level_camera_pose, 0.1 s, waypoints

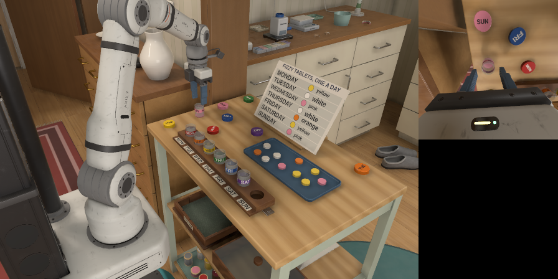R -48 555 1131, 0 100 0, 55 0 -84, 51. Base. Camera 627, -1 54 84, 100 2 0
R488639533500600500555500416051 B500500500

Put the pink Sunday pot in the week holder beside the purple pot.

R488643533500600500554500416051
